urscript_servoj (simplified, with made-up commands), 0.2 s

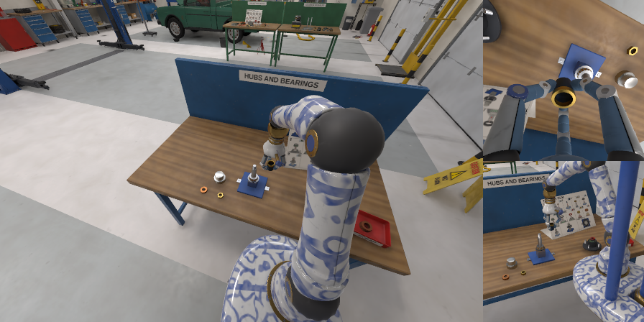R joints -9 20 -2 103 1 57 -59, 496 54 206, 0 0 -100, 41 91 0, 25, tips 0 -21 145, 18 11 146, -17 10 145. Torso joints 578. Base. Camera 18 156 761, 67 4 -75, 6 -100 0
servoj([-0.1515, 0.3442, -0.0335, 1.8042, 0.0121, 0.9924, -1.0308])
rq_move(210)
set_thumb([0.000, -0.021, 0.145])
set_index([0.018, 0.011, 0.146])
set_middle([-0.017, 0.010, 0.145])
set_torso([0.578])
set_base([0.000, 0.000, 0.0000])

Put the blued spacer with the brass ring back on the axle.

servoj([-0.2208, 0.3985, -0.0073, 1.6942, 0.0063, 1.0475, -0.9337])
rq_move(238)
set_thumb([0.000, 0.005, 0.130])
set_index([-0.015, -0.009, 0.120])
set_middle([0.016, -0.010, 0.119])
